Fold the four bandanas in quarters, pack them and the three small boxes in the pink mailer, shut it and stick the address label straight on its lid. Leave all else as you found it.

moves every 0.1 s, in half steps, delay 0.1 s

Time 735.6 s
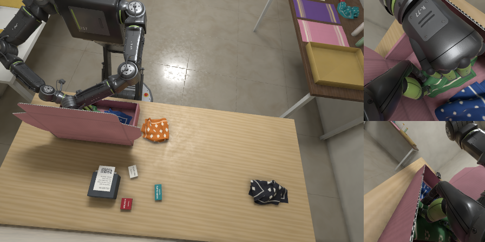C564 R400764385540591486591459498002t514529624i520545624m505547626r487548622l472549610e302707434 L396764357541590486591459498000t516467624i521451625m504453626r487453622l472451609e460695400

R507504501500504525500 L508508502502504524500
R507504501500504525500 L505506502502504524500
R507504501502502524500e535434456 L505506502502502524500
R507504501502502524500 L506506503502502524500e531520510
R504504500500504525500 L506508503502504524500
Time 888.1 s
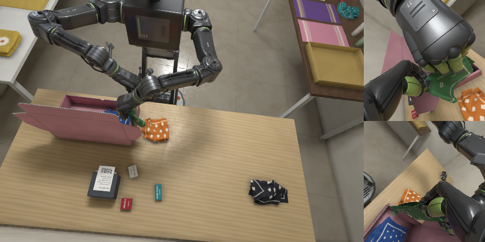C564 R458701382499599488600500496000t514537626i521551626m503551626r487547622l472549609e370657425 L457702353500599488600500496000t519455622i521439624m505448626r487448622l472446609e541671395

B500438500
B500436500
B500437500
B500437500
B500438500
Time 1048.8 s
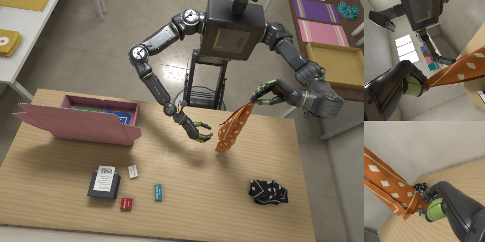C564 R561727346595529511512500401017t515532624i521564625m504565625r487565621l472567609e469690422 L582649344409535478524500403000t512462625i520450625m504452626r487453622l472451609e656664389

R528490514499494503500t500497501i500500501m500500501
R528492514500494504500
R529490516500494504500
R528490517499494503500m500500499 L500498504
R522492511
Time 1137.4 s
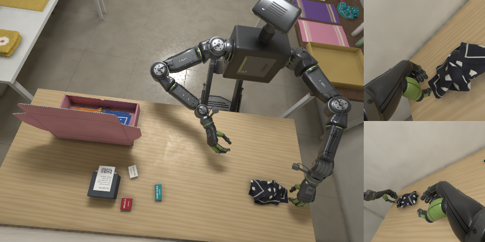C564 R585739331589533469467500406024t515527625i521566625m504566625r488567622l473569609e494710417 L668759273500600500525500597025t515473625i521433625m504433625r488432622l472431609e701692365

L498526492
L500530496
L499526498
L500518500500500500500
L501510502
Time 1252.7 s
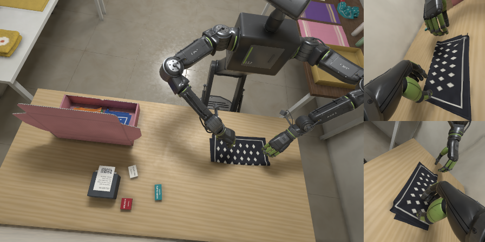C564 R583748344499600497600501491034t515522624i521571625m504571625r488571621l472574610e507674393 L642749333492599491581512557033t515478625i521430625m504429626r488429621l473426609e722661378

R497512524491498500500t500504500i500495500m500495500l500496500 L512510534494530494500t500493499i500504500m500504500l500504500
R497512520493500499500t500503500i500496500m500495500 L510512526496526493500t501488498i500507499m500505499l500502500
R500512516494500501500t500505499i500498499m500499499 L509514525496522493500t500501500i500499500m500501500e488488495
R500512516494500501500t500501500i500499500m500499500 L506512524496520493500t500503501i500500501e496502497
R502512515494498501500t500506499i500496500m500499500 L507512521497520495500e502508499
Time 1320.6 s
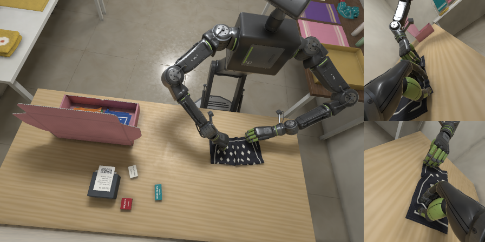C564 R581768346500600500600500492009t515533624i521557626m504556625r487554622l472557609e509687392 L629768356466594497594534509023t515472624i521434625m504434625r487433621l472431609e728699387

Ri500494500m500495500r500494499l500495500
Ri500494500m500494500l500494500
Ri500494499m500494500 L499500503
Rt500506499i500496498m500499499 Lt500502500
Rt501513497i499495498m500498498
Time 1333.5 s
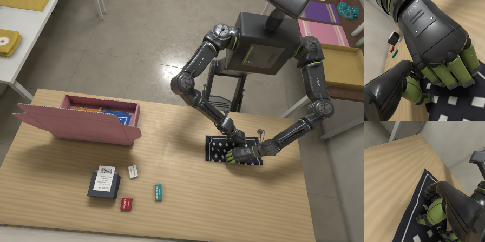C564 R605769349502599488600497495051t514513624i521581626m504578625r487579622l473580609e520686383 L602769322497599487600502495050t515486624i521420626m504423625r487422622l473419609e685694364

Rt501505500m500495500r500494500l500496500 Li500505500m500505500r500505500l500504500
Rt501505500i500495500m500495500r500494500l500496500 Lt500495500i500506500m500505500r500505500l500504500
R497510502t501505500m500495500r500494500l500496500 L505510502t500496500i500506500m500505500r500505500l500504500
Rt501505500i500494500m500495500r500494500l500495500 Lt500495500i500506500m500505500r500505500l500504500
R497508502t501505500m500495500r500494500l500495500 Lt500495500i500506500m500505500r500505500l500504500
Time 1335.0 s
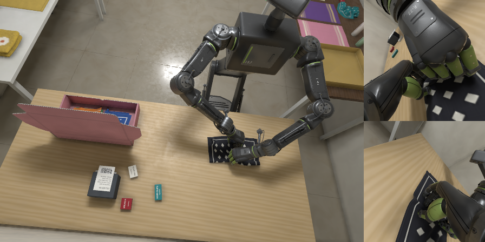C564 R604769349501599488600498495023t513527625i521579625m504553626r487550622l472557609e520685383 L602769322497599488600502495009t515468625i521440626m504447626r487447622l472442610e684694363

Rt502509499m500495499l500494500 L505510502t500492499i500501499m500506499r500505500l500506500
Rm500496500l500495500 L506508503t500492499l500506500
R502508503t501503500m500499500r500501500l500498500 Lt500495498i500502499m500502499
Rt502507498i500497500m500498499r500510500l501509500 L504508503t501491497i500506499m500503498
Rt502512497i500494500m500497498 Lt501487496i500508499m501504498
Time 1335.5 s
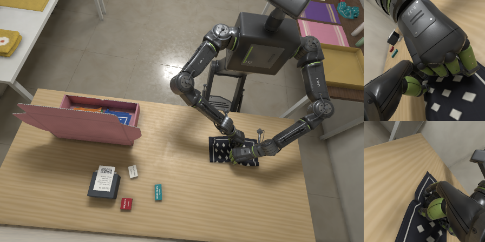C564 R604769349501599487600498495016t514532625i521578625m504549626r487548622l472550610e520686383 L602769322498599488600502495001t515463625i521443625m504450626r487453622l472451610e684694363

Rt502513496m500496498
R501506506
Ri500496500l500500499 Li499506498m500505498
R500508504m501495498r500499500l500499500
hold
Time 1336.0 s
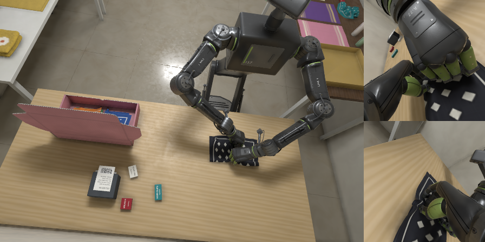C564 R605769349502599487600497495008t515538623i521574625m503550626r487557622l473559609e520686383 L602769322498599488600502495000t516463625i521446626m504450626r487453622l472451610e684694363

hold
Rt501508498
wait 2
Rm501494497
Rt501510497i500496499m501493497l500499500 Lt501485495i500507498
Rt502516494i500493499m501491496 Lt502479492i499510496m501507497
R497506506t502517493i500492498 L504506503t502477491i499511496m501508496
Rt502518493r500499500 L504504503
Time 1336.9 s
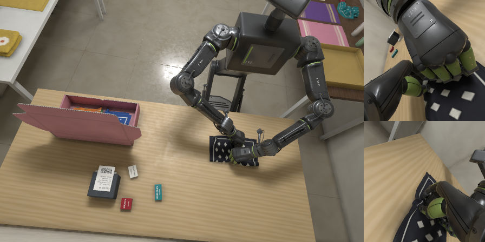C564 R605769349502599487600497495005t516540623i521569624m504551627r487556622l473558610e520686383 L602769323498599488600502495000t516462625i521446625m504451626r487453622l472451610e684694363

R498504505i500496499
Ri500499500 L505502502
Rr500499500l500499500
Ri500499500
hold
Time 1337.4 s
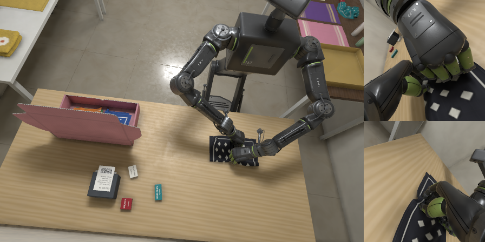C564 R605769349502599487600497495000t518545622i521566624m504551627r487555622l473557610e520686383 L602769323498599488600502495000t516462625i520446626m504451626r487453622l472451610e685694363

hold
R501498506 L504496500
R501490506501500502500 L504490500
R501480506i500498500 L504480500499500498500
R501472506501500502500t498509496i500499500r500499500 L503472501
R503468505t497505498i499500500m500492496l500499500 L503468501
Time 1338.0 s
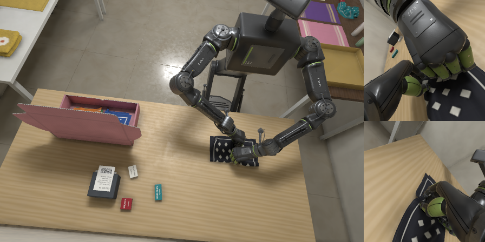C564 R604766349501599488600498495000t520550620i521566624m504549627r487555622l473557610e519683383 L602766323499599488600501495000t517461625i521446626m504451626r487453622l472451610e686691363

R502470503501500502500t497498501i500503500m500495497 L503468498
R502470503499500503500t497497502i500503501 L503470498501500497500
R502470503499500503500t497499501i500501501 L502472499
R502476503t497498500i500501500 L500474500
R502484503501500502500t497500500r500499500l500499500 L503482501
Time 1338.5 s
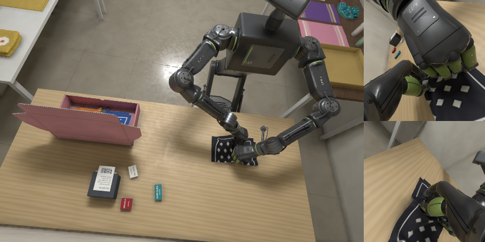C564 R605758350500599488600500495000t519549621i521568625m504547626r487554622l473556610e518679383 L603759322500599488600500495000t517461625i521446626m504451626r487453622l472451610e687687362

R502492503
R502496503
Rt497501500i500499500
Rt498503499i500498500m500496498
Rt498504498i500497500m501495498
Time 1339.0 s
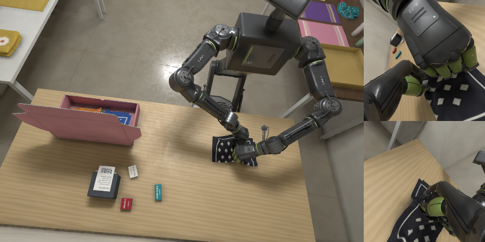C564 R605757350499599488600501496000t519549621i521568624m504548626r487553622l473555610e518678383 L603758322500599488600500495000t517461625i521446626m504451626r487453622l472451610e687687362

Rt498506497i500496499m501494497
Rt498507497
Rt498508496i500496499m500494496
hold
R501492502 L501492502
R501482502 L501480502
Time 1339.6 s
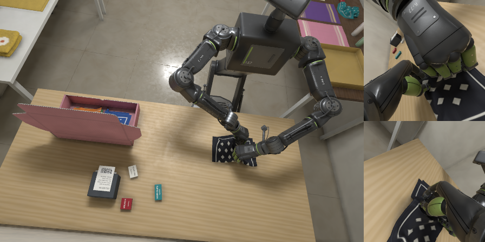C564 R605757350499599488600501496000t518551620i521566624m503547625r487553622l473555610e518678383 L603758322500599488600500495000t517461625i521446626m504451626r487453622l472451610e687686362

R502468503t499505498i500498500m502495498e498480501 L501468502e501478497
R502456503t498499500i500501500m501497498e497474502 L501458502e501484497
R501450502t498497501i500502500m501497498e496474505 L503450501e503472498
R503448501 L503448501
R503448501m501497499 L503448501
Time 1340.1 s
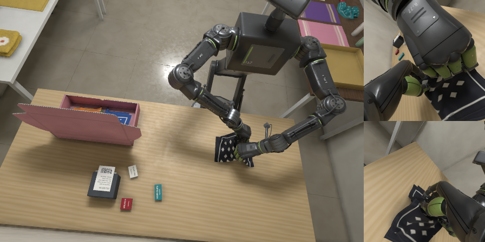C564 R605748350499599488600501496000t518550621i521567624m504547625r487553622l473555610e517672384 L603748322500599488600500495000t517461625i521446626m504451626r487453622l472451610e688679362

R503446501 L501448502
R501448502500502500500 L501448502
R500448500 L500448500
R500450500e498476505 L500450500
R503448501e500476504 L500448500t500481493i500510496m500507497e500472500
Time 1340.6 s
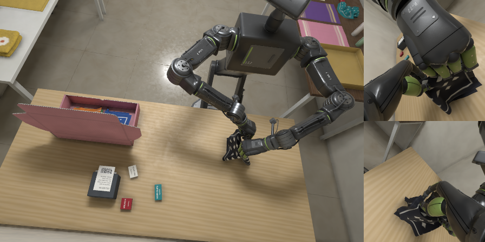C564 R604735349499599488600501495000t519549621i521568624m504546626r487553622l473555610e515667386 L603735322500599488600500495000t517461625i521446626m504451626r487453622l472451610e690674362

R503448501e500478504 L503448501t500487495i500507497m500505497e497468499
R502448499e500478504 L502448499t499489497i500506498m500505498
R501448497e500480504 L502450499t499489496
R501448497502500499500e501486502 L499448498
R501448497e502480503 L500448496
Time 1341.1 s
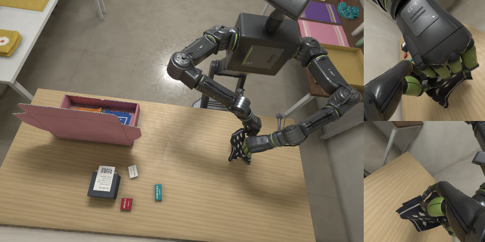C564 R605720348499599488600501495000t519549621i521568624m504546626r487553622l473555610e515660388 L603720321500599488600500495000t517461625i521446626m504451627r487453622l472451610e690664363

R501450497e504482503 L501450497
R503448498e504482503 L502450499
R503446498 L501446497
R501452497 L501454497
R502466499 L499466498
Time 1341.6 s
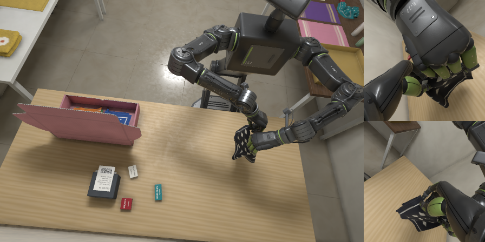C564 R605706347499599488600500495000t519549621i521568624m504546626r487553622l473555610e516654389 L602706320499599488600500494000t517462625i521446626m504451626r487453622l472451610e688659363

R502478499 L499478498
R501490502 L503490501
hold
hold
hold
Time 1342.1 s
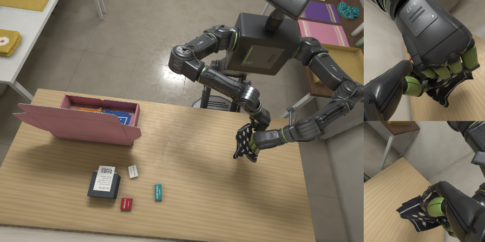C564 R605702347499599489600501496000t519549621i521568624m504546626r487553622l473555610e516653389 L602703319499599488600500494000t517462625i521446626m504451626r487453622l472451610e688658363

hold
L501498502
hold
hold
hold
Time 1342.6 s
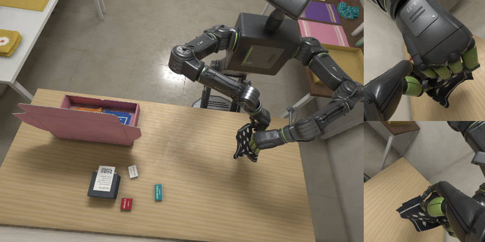C564 R604702347499599488600501496000t519549621i521568624m504546626r487553622l473555610e516653389 L602703319499599488600500494000t517462625i521446626m504451626r487453622l472451610e688658363

hold
hold
hold
hold
hold
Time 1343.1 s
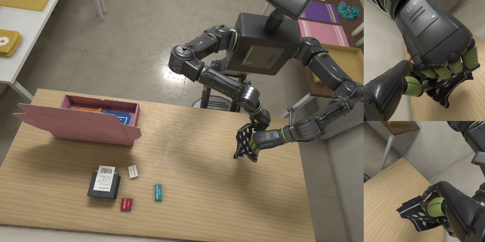C564 R604703347499599489600501495000t519549621i521568624m504546626r487553622l473555610e516653389 L602703319499599488600500494000t517462625i521446626m504451626r487453622l472451610e688658363

hold
B499497500
B495489500
B491477500
B487466499
B483458499
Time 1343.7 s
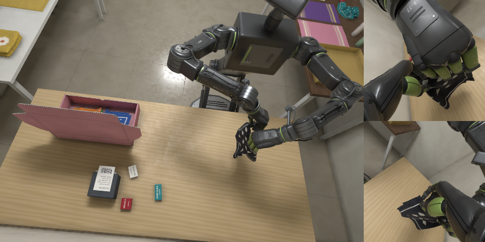C564 R600703349498599489600501496000t519549621i521568624m504546626r487553622l473555610e507653393 L597703322499599489600501495000t517462625i521446626m504451626r487453622l472451610e679658368

B479451499
B478447499
B478444499
L504498500500498500500 B478444500
L502500499 B478447500
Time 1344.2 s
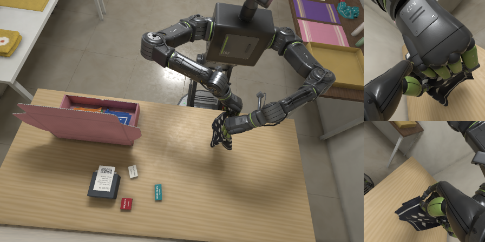C564 R570702364499599488600501495000t519549621i521568624m504546626r487553622l473555610e479653407 L568703336499599488600500494000t517462625i521446626m504451626r487453622l472451610e650658381

B480452499
B483458499
B487468499
B491478500
B495489500
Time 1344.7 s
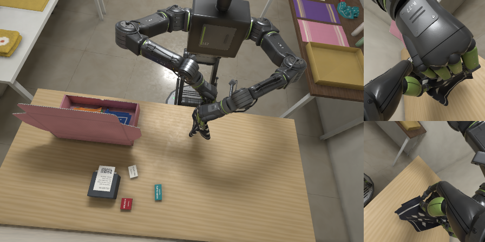C564 R548702374499599488600500495000t519549621i521568624m504546626r487553622l473555610e461653416 L545703347500599488600499495000t517462625i521446626m504451626r487453622l472451610e632658390

B499494500
B500490500
B500479500
B500469500
B500460500
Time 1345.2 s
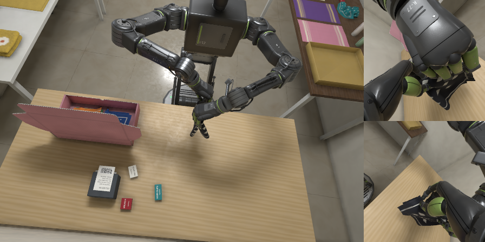C564 R542703375498599489600501495000t519549621i521568624m504546626r487553622l473555610e449654419 L540703348499599489600501495000t517462625i521446626m504451626r487453622l472451610e621658392

B500452500
B500447500
B500445500
B500443500
B500445500
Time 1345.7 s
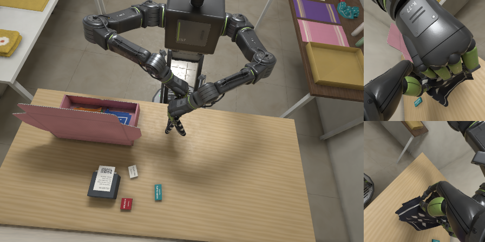C564 R515703378499599489600501495000t519549621i521568624m504546626r487553622l473555610e427653420 L513703350500599488600500495000t517462625i521446626m504451626r487453622l472451610e598658394

B500448500
B500453500
B500459500
B500468500
B500478500
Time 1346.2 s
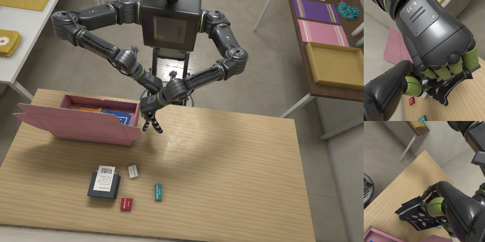C564 R485703380499599488600500495000t519549621i521568624m504546626r487553622l473555610e397653422 L483703353500599488600499495000t517462625i521446626m504451626r487453622l472451610e568658396

B500488500
hold
hold
hold
hold
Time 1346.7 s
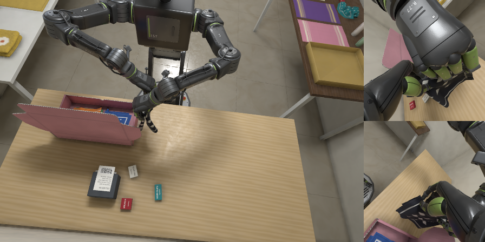C564 R482702380499599488600501495000t519549621i521568624m504546626r487553622l473555610e394653422 L480703353500599488600500495000t517462625i521446626m504451626r487453622l472451610e566658397

hold
hold
hold
hold
hold
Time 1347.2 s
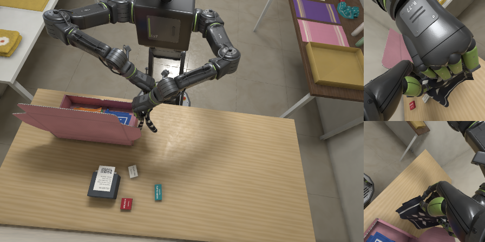C564 R481703380499599489600500495000t519549621i521568624m504546626r487553622l473555610e393653423 L479703353500599488600500495000t517462625i521446626m504451626r487453622l472451610e565658397

hold
hold
hold
hold
hold
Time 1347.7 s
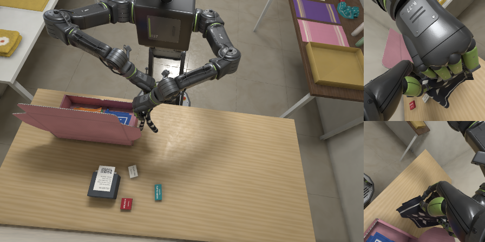C564 R482703380499599489600501495000t519549621i521568624m504546626r487553622l473555610e393653423 L479703353500599488600500495000t517462625i521446626m504451626r487453622l472451610e565658397

hold
hold
hold
hold
hold
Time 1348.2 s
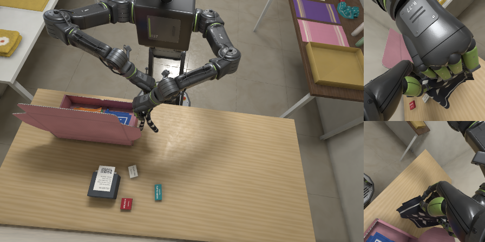C564 R482703380499599489600501495000t519549621i521568624m504546626r487553622l473555610e393653423 L479703353500599488600500495000t517462625i521446626m504451626r487453622l472451610e565658397

hold
hold
hold
hold
hold
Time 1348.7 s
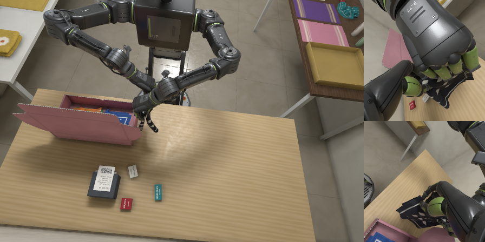C564 R482703380499599489600501495000t519549621i521568624m504546626r487553622l473555610e393653423 L479703353500599488600500495000t517462625i521446626m504451626r487453622l472451610e565658397

hold
hold
hold
hold
hold
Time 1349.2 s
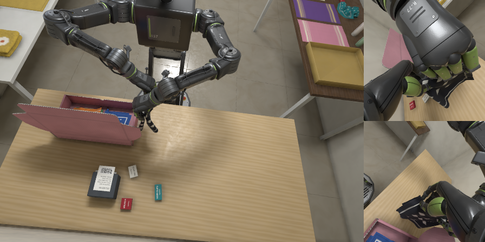C564 R482703380499599489600501495000t519549621i521568624m504546626r487553622l473555610e393653423 L479703353500599488600500495000t517462625i521446626m504451626r487453622l472451610e565658397

hold
hold
R504498503 L504498503 B500499500
R505498502 L505498502 B500498500
R505498502 L505498502 B500497500
R508498502 L508498502 B500496500
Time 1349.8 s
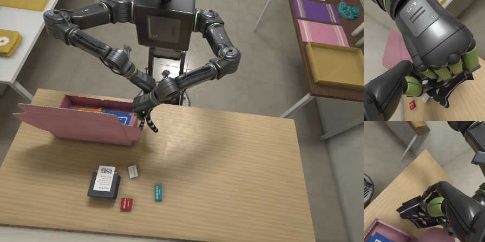C564 R482703380499599489600501495000t519549621i521568624m504546626r487553622l473555610e393653422 L479703353500599488600500495000t517462625i521446626m504451626r487453622l472451610e565658397

R511498503 L511498503 B500495500
R513498502 L513498502 B500494500
R514498501 L514498501 B500493500
R516498500 L516498500 B500492500
R517498502 L516498500 B500492500
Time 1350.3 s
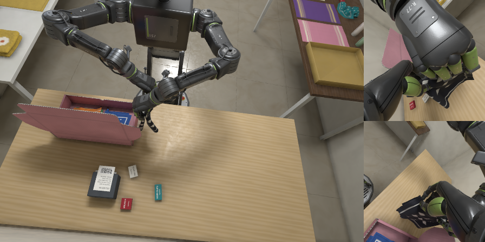C564 R482703380499599489600501495000t519549621i521568624m504546626r487553622l473555610e393653421 L479703353500599488600500495000t517462625i521446626m504451626r487453622l472451610e565658397

R519498501 L519498501 B500491500
R521496500 L522498502 B500490500
R523496501 L523498501 B500489500
R523498501 L523496501 B500488499
R524498503 L525496500 B500487499
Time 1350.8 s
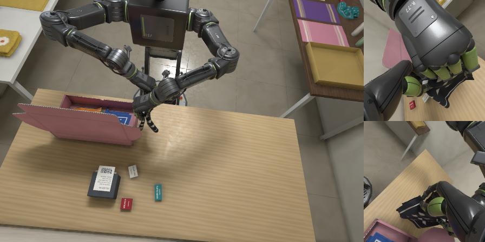C564 R482702380499599489600501495000t519549621i521568624m504546626r487553622l473555610e391652418 L480703353500599488600500495000t517462625i521446626m504451626r487453622l472451610e563659399

R526498502e522490490 L526498502 B500487500
R528498501 L526498502 B500487500
R530498500 L530498500e517498506 B500486500
R530498500 L530498500 B500485500
R530498500 L530496500 B500484500
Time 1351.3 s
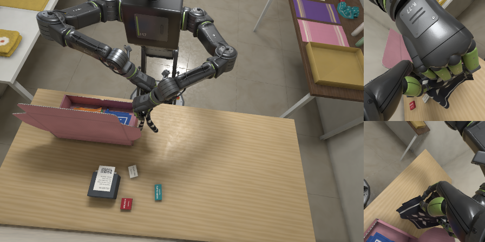C564 R482703380499599489600501495000t519549621i521568624m504546626r487553622l473555610e390650416 L480703353500599488600500495000t517462625i521446626m504451626r487453622l472451610e561659401

R530496501 L529498502 B500484500
R530496501 L530498501 B500484500
R530498501 L532498500 B500484500
R532500500 L534498499 B500483500
R532498500 L532498500 B500483500
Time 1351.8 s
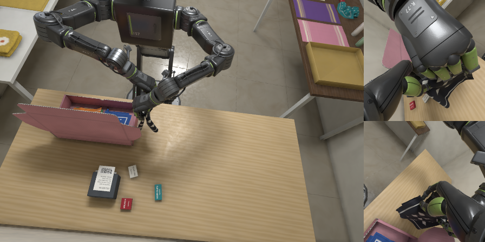C564 R482703380499599489600501495000t519549621i521568624m504546626r487553622l473555610e389650413 L479703353500599488600500495000t517462625i521446626m504451626r487453622l472451610e559661404

R532498500 L531498499 B500483500
R532498500e532494491 L531498499e516500507 B500483499
R532498500 L532498500e517498509 B500483499
R532496500 L532496500 B501483500
R532498500 L532496500 B501483500
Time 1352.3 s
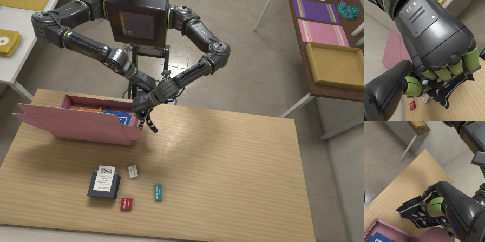C564 R481703380498599489600501494000t519549621i521568624m504546626r487553622l473555610e388649412 L479703353500599488600500494000t517462625i521446626m504451626r487453622l472451610e555661407

R531498499 L531498499 B500483500
R530498500 L530500500 B500484500
R530496501 L530496501 B500484500
R528496501 L528496501 B500484500
R528498501 L528498501 B500484500
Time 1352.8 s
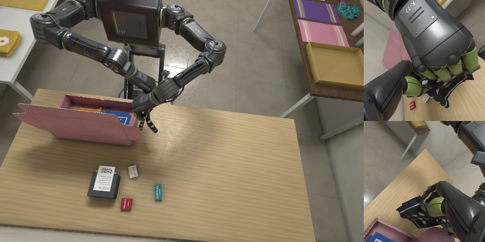C564 R482702380498599489600501495000t519549621i521568624m504546626r487553622l473555610e387649410 L479703353500599488600500494000t517462625i521446626m504451626r487453622l472451610e550663411

R526498502e529498498 L527498499 B500485500
R526498502 L525498500 B500486500
R526496502 L526498502 B500486500
R526498502 L525498500e507498505 B500487500
R522498502 L521498500e505494504 B500488499
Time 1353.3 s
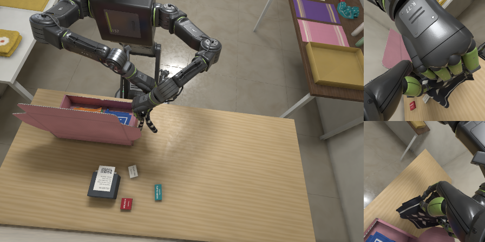C564 R481702380498599489600501495000t519549621i521568624m504546626r487553622l473555610e387649410 L479703353499599488600500494000t517462625i521446626m504451626r487453622l472451610e546663414

R521498500 L521496500 B500488499
R519498501 L522496502 B500489500
R517496502 L517496502 B500490500
R517498502 L516498500 B500490500
R514498501 L516498500 B500491500
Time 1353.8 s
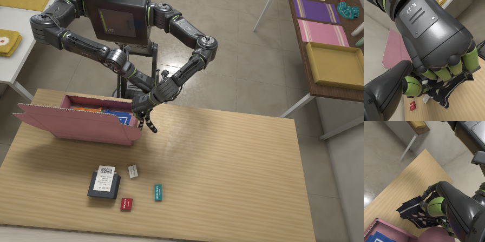C564 R481703380498599489600501494000t519549621i521568624m504546626r487553622l473555610e387650411 L479703353500599488600500494000t517462625i521446626m504451626r487453622l472451610e542663416

R510496501 L513498502 B500493500
R510496501 L510498501 B500493500
R511498503 L510498501 B500494500
R508498502 L505496502 B500495500
R505498502 L505496502 B500496500
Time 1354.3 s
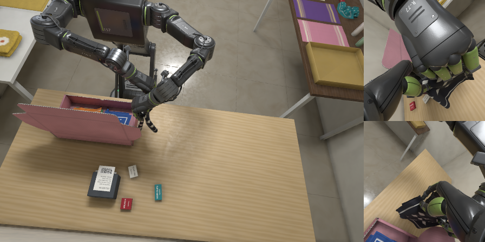C564 R481703380498599489600501495000t519549621i521568624m504546626r487553622l473555610e386651411 L478703353500599488600500494000t517462625i521446626m504451626r487453622l472451610e540664417

R504498503 L504498503 B500497500
L502498503
hold
R499498503
hold
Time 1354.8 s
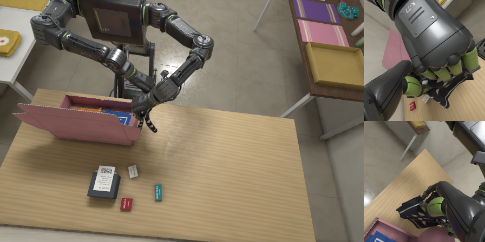C564 R481703380498599489600501494000t519549621i521568624m504546626r487553622l473555610e386651411 L478703353500599488600500494000t517462625i521446626m504451626r487453622l472451610e540664417

hold
L497496502
hold
hold
hold
